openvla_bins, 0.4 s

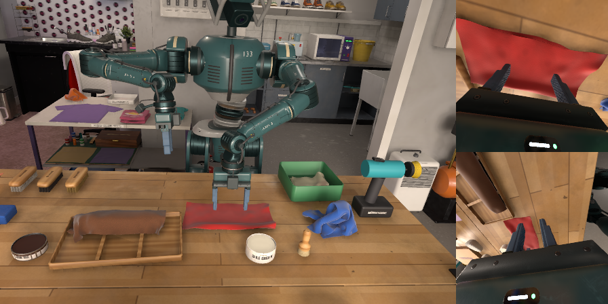R -193 -10 1011, 4 97 23, -3 -23 97, 31. L 7 168 979, -5 95 32, 100 2 7, 84. Base. Camera 604, 6 -90 -43

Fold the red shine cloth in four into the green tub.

128 128 128 128 128 128 72 125 140 131 128 128 128 195 128 128 128
